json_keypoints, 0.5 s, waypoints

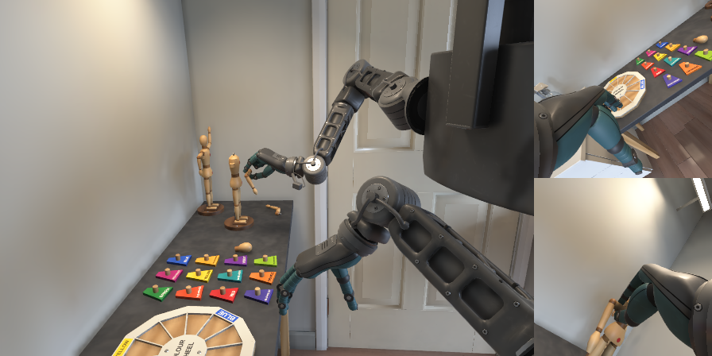R 369 -587 224, 61 -60 -52, 49 -23 84, 5, tips 14 29 125, 16 55 126, 6 44 67, -10 42 60. L 389 0 136, 0 -2 -100, -90 43 -1, 96, tips 15 12 123, 21 -106 124, 4 -106 125, -13 -107 122. Camera 607 481 524, -26 -92 -28, -96 28 -5
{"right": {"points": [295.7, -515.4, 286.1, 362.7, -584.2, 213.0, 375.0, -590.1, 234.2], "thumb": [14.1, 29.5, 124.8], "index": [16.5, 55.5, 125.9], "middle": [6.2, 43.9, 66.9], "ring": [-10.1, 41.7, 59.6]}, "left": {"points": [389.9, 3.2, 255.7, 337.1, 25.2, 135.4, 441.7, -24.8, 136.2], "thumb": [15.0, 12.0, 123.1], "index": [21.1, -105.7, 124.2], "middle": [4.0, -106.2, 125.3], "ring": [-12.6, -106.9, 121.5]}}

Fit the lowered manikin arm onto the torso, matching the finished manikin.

{"right": {"points": [310.9, -536.5, 295.5, 402.2, -608.3, 263.7, 406.6, -608.6, 283.2], "thumb": [14.8, 35.8, 123.4], "index": [17.1, 50.3, 124.6], "ring": [-10.1, 41.9, 58.9]}, "left": {"points": [389.9, 3.1, 255.6, 337.1, 25.2, 135.3, 441.7, -24.9, 136.1]}}
